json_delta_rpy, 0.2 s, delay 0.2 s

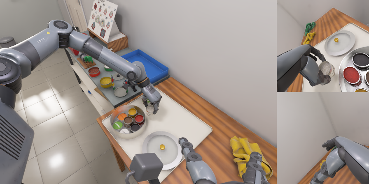R 563 -125 1260, 49 76 -43, 84 -55 -2, 96, tips 17 -13 122, 29 106 123, 6 107 125, -18 107 121. L 565 284 906, 0 0 -100, -59 81 0, 27, tips 16 -15 123, 26 -73 125, 6 -44 68, -13 -41 59. Base. Camera 411 -214 1543, 13 70 -70, 97 -23 -5

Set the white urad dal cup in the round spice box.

{"left": {"position": {"x": -41.5, "y": -12.1, "z": -0.2}, "rotation": {"roll": 0.1, "pitch": 0.5, "yaw": 5.1}, "grip": 0.13}}
